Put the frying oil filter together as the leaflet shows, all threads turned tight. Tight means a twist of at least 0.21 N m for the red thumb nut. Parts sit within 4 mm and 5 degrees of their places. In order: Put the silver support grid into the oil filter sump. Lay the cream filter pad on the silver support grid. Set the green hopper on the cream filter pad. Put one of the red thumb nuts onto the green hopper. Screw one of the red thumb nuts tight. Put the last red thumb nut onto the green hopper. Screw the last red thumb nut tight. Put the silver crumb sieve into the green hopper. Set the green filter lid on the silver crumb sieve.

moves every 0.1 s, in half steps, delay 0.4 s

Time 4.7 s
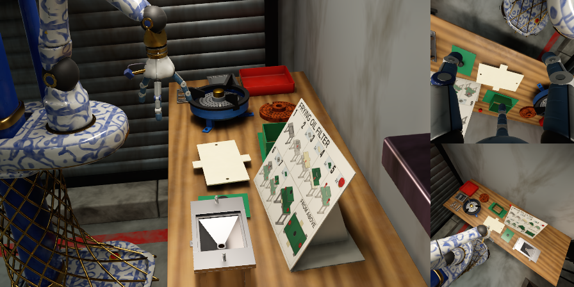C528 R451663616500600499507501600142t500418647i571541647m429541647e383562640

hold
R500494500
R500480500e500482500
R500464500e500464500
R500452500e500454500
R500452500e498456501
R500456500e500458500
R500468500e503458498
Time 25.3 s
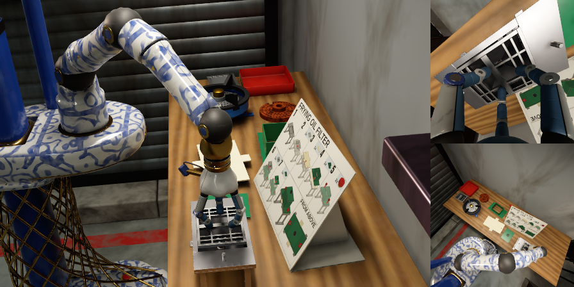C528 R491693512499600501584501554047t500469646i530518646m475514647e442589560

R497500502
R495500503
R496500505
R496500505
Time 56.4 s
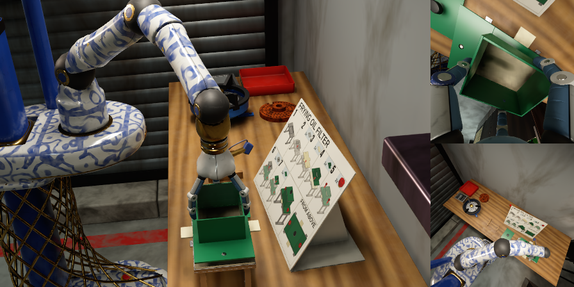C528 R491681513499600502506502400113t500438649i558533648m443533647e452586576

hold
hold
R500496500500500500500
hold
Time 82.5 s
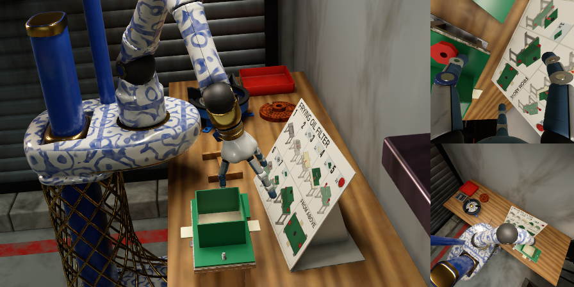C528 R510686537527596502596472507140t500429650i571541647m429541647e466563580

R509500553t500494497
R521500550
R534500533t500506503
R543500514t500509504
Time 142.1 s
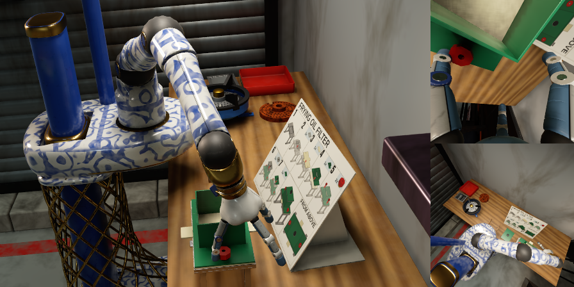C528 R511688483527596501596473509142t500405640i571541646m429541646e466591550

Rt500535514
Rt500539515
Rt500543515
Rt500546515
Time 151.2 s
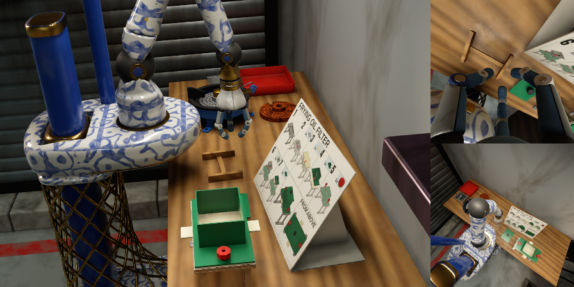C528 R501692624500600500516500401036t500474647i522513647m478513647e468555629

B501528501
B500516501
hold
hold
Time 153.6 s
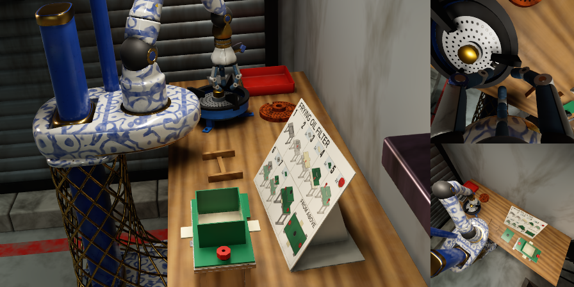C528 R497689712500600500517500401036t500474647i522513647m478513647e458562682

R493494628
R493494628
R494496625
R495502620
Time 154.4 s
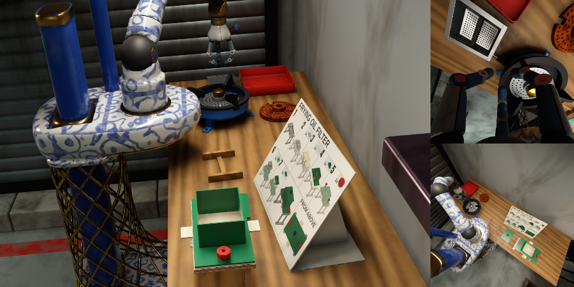C528 R493686763500600499517499401036t500474647i522513647m478513647e456581706

R502568522502502499500
R503560510
R503544501
R502528499
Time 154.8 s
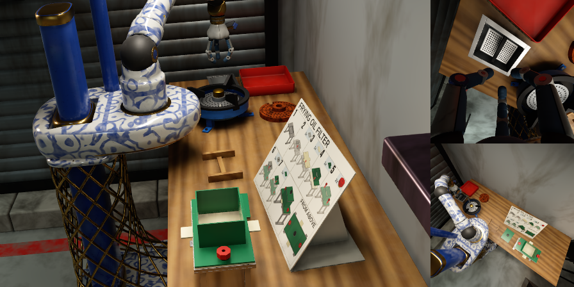C528 R492695783500600499517499401036t500474647i522513647m478513647e458602718

R502514499
hold
hold
hold
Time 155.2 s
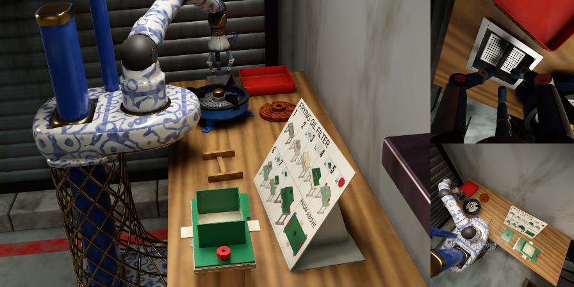C528 R492706785500600499516499401036t500474647i522513647m478513647e459609720

hold
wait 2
R503516498
R508532498
R511540498501500502500
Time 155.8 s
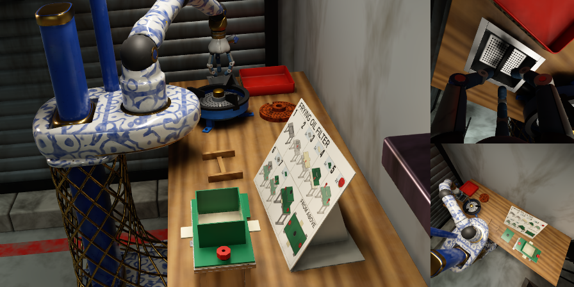C528 R493707785500600500516500401036t500474647i522513647m478513647e459609720

R508542498
R506540499
R502536499
R500530500
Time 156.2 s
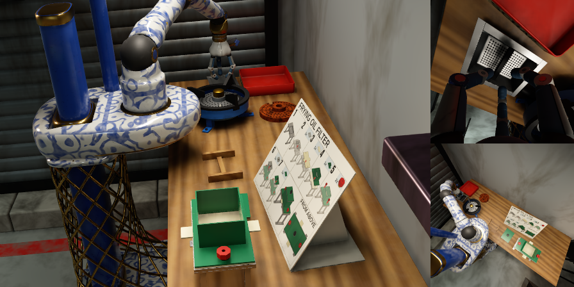C528 R494713785500600500516500401036t500474647i522513647m478513647e461613721

R500522500
hold
hold
Rt500503500i498498500m502498500
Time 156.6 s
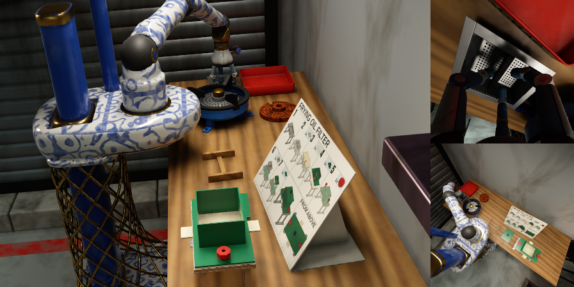C528 R494720785499600500516500401036t500474647i522513647m478513647e462618721

Rt500505500i496497500m504497500
R500500500t500505500m504497500
Rt500505500i496497500m505497500
Rt500505500i496497500m505497500
Rt500505500i496498500m505497500
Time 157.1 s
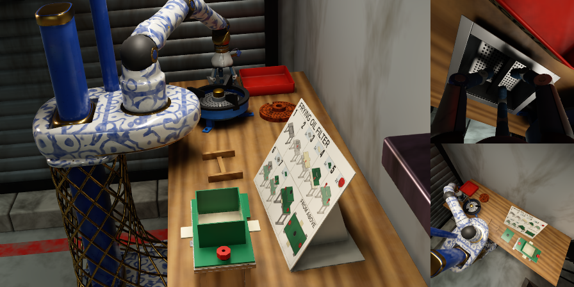C528 R494722785500600500516500401033t500475647i521512647m479512647e462620721

Rt500500499i496498500m505497500
Rt500499500i495498500m505497500
Ri495497500m500500499
Ri495497500
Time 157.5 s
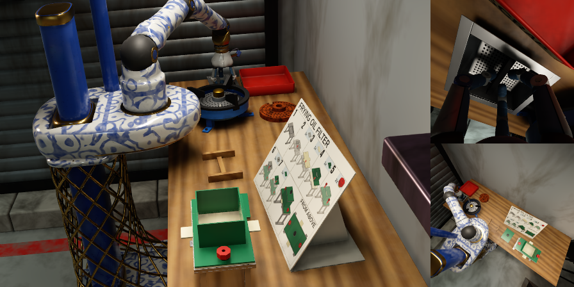C528 R494722785500600500516500401021t500481647i516509647m484509647e462620721

Ri495497500
Ri495496499
Ri494496499
Rt500502499i498498498
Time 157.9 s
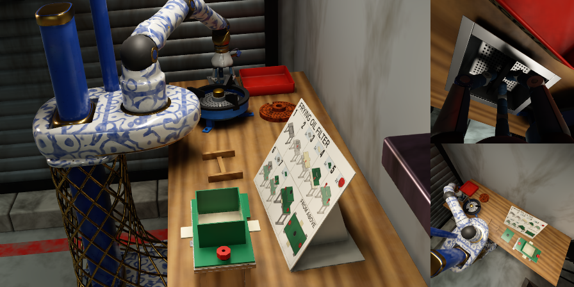C528 R495722785500600500516500401016t500480647i512507647m488507647e462620721

Rt500509496i491494494m508495496
Rt500515493i485490488m515491491
Rt500518491i481487485m519489488
Ri484487488m513491492
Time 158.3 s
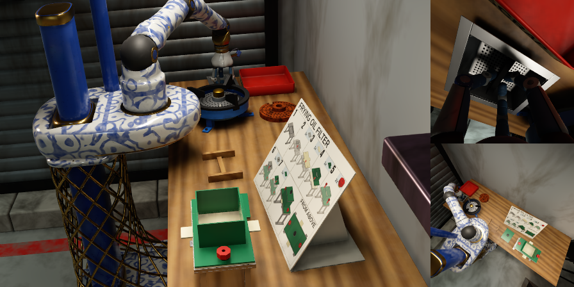C528 R495722785500600500516500401014t500480647i507505648m486508646e462620721

Rt500516492i485487488m513492491
hold
hold
R495482499
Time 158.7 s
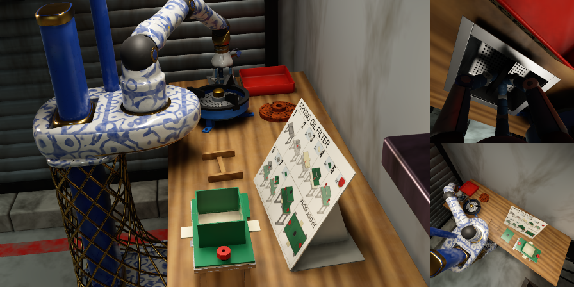C528 R494722785500600500516500401006t500482646i504505645m492505643e462620721

R488460500
R482434497
R477418493
R476410487i486487489
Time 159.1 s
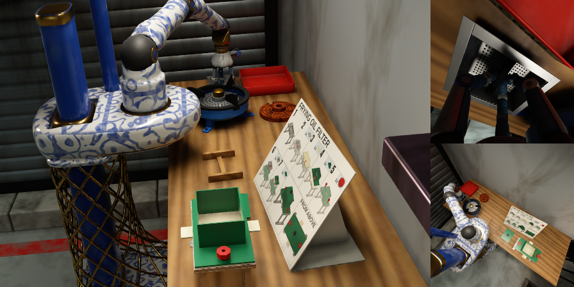C528 R494721785500600500516500401006t500482646i503505645m492505643e462619721

R478412478
R480418467
R484424458
R490432445
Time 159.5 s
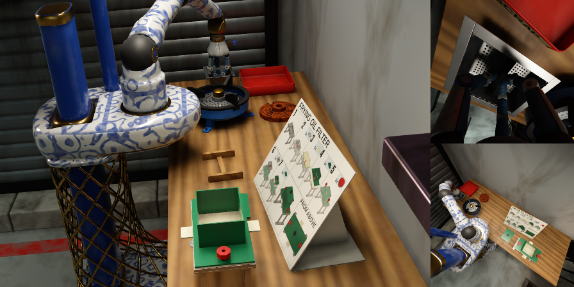C528 R490706783500600501516501401006t500482646i503505645m492505643e458605719

R495438433
R499446421i487486489
R502454407
R509466394
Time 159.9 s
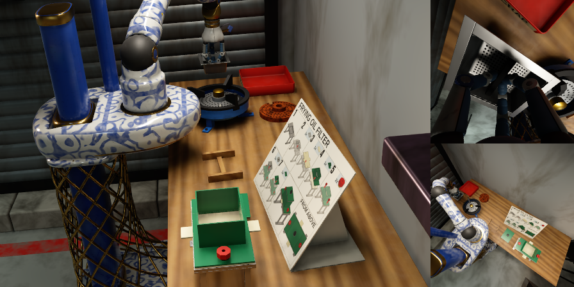C528 R487691777500600501516501401006t500482646i503505645m492505643e454592714

R514476384
R518482375500502500500
R519486369
R521486368
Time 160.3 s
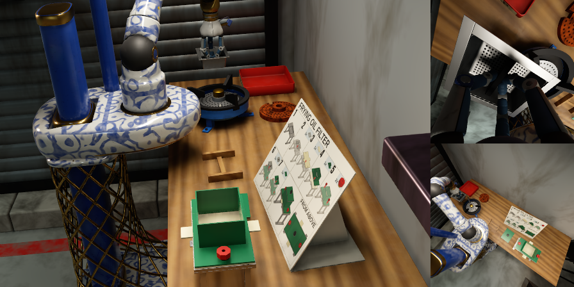C528 R487680756500600501516501401006t500482646i504505645m492505643e451572698

R521488368
R519488369
R521488368
R521486368498502501500t500517491i488485489
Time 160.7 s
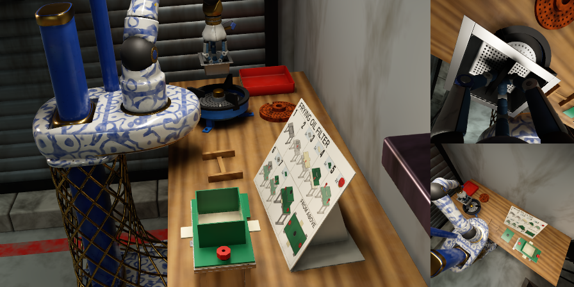C528 R491677729500600502515502401006t500482646i504505645m492505643e451560682

R521488368
R521488368
R522488370
R521486368
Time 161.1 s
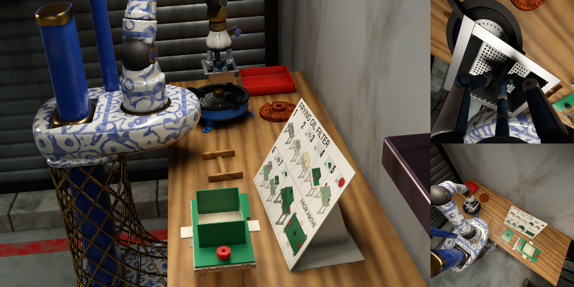C528 R494675702499600502515502401006t500482646i504505645m492505643e450553666

R521486368498502501500
R518488368
R515488367
R511488367
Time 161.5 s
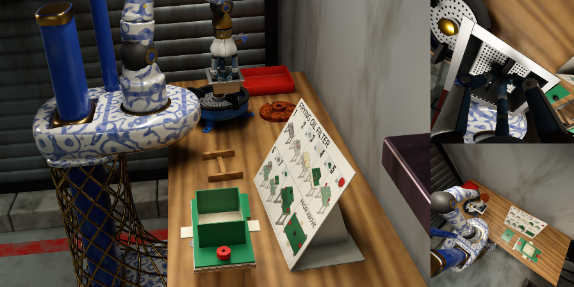C528 R498672674499600502514502401006t500482646i504505645m492505643e447550652

R508488369
R502488368497502499500
R497488367
R494486366t499517491i489485489
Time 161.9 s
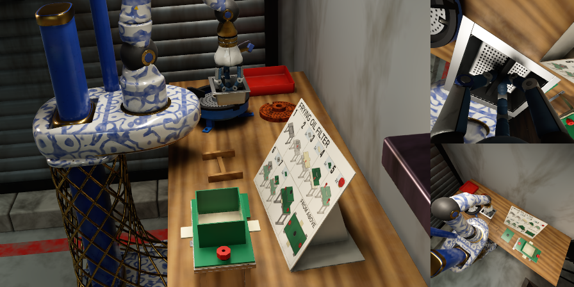C528 R501670646498600503513503401006t500482646i504505645m492505643e445549644

R492486367498500501500
R491488365
R490488364498502501500
R487488363
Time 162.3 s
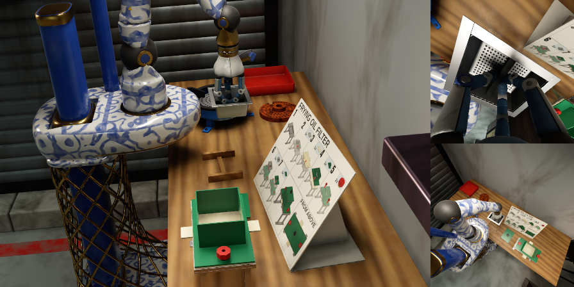C528 R500667619499600503512503401006t500482646i504504645m492505643e446549641

R488488365
R488488365497500499500
R488488365
R487488366t499517491i489484490
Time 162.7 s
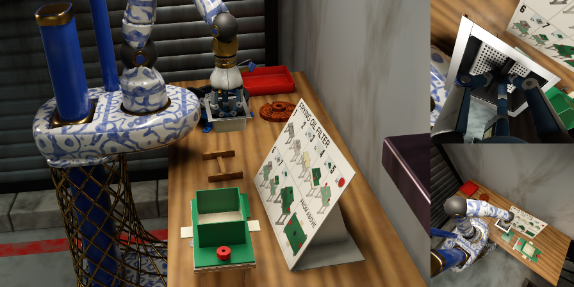C528 R497665591498600503511503401006t500482646i504504645m493505643e457552638

R488488367
R488488367500502500500
R487488366
R486488368t500516492i483489487
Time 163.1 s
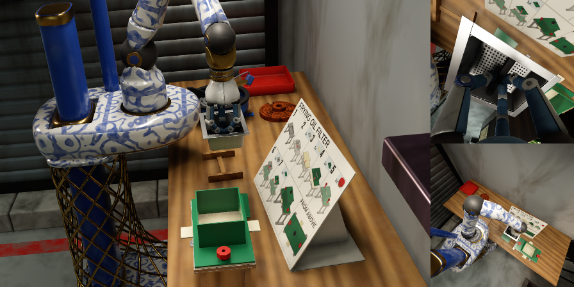C528 R495663567498600503511503401006t500482646i504504645m493505643e468556631

R487488370
R487488370
R487490377497502499500
R491494424
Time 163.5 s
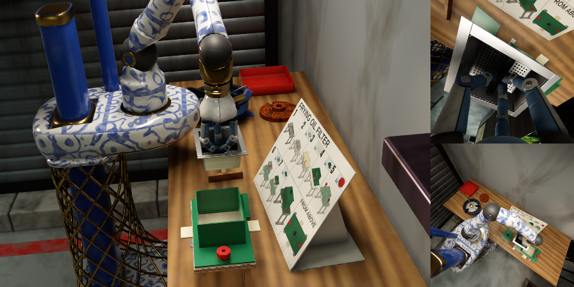C528 R491660535497600504510504401006t500482646i504504645m493505643e479569608

R497496472
Ri485487487
hold
R500500493
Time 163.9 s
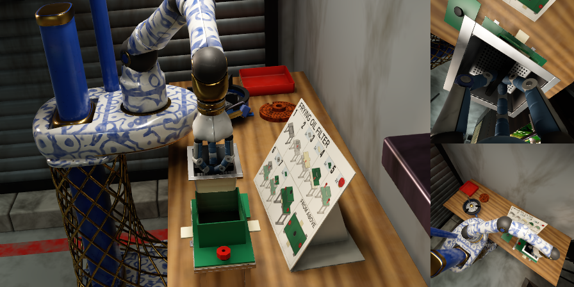C528 R489658512497600504510504401006t500482646i503505645m493505643e478583589

R497506464
R494514436
R493528441
R496538470
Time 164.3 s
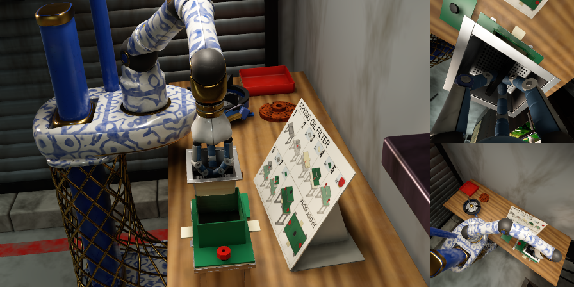C528 R489658511497600503510503401006t500482646i503505645m493505643e477583589

R499532491
R501524497
R499512498
hold
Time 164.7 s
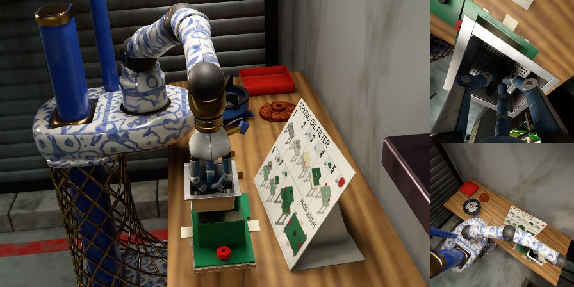C528 R488663501497600503510503401006t500482646i503505645m493505643e475594579

hold
hold
hold
hold
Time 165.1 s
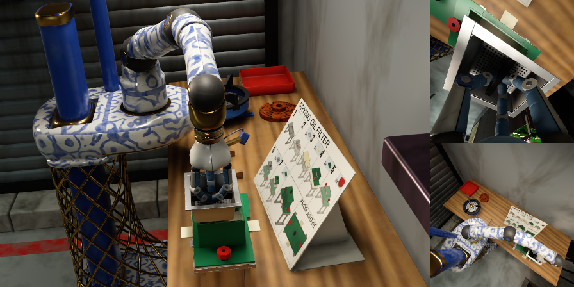C528 R488667500497600503510503401006t500482646i503505645m493505643e475596578

hold
R504504514502500499500e513496511
R509512530503500498500e520486521
R514518538503500498500i486487488
R514526538503500498500
R509536527
R503544512
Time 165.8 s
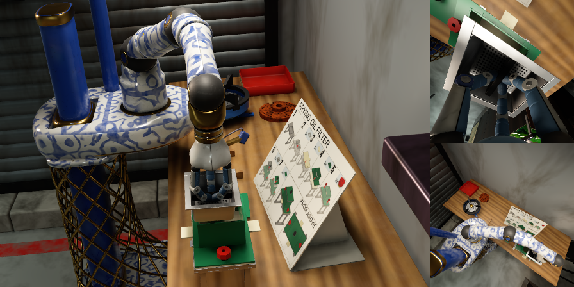C528 R488667501498600503510503401006t500482646i503505645m493505643e476595579

R499540503
R500534500
R500524500
R501520502
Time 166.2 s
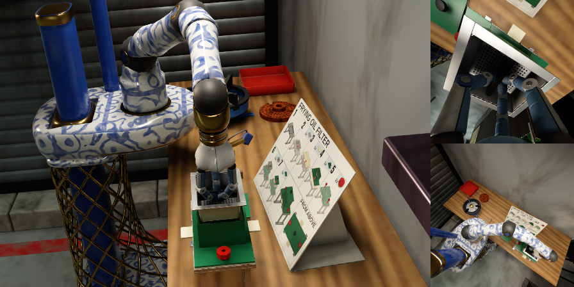C528 R491673509499600505510505401006t500482646i503505645m493505643e480592584

R500516500
R500514500
hold
hold
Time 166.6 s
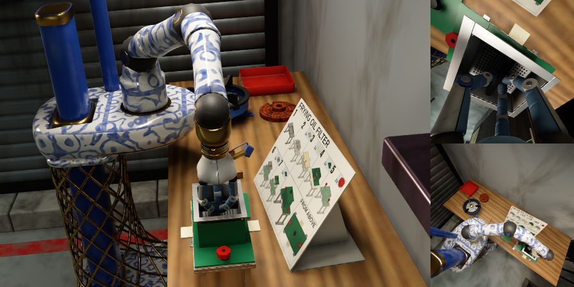C528 R491681509499600505510505401006t500482646i503505645m493505643e481595583

hold
hold
Rt500517492i487486488
hold
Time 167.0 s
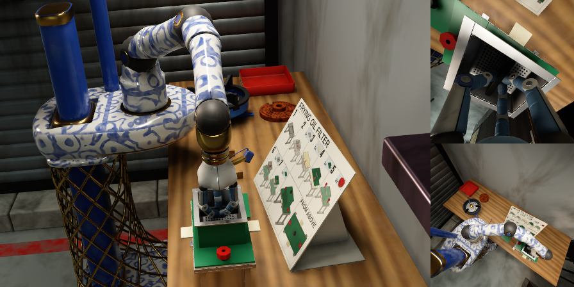C528 R491684509499600505510505401006t500482646i504505645m493505643e481596582

hold
R500500500t500509496i493493494m506496496
Rt500500499i499500500m501500500
Rt500499500i501501500m499500500
Rt500499500i501501500m499501500
Rt500499500i502501500m498501500
Rt500498500i502501500m498501500
Rt500491499i513506500m491505501
Rt500491500i516507501m490505503
Rt500495500i514506501m490505503
Rt500501500i508503501m493503502
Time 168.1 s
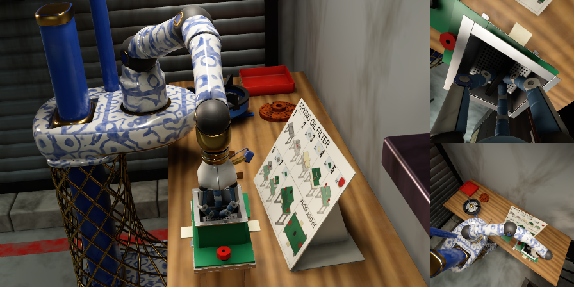C528 R491684509499600505510505401012t500479647i506507646m490506643e481596582

Rm496502501
Rt500502500i503500500
Rm497501500
Rm496501501
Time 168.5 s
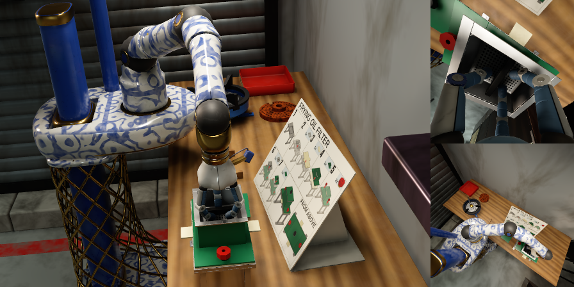C528 R491684509499600505510505401034t500472646i520513646m480512646e481596582

Ri504501501
R498490501m495502501
R498474501i505501501
R497454507t500495500i509503501m490504501
R493440516i505503500m494503500
R483446545500502500500i502502500m498502500
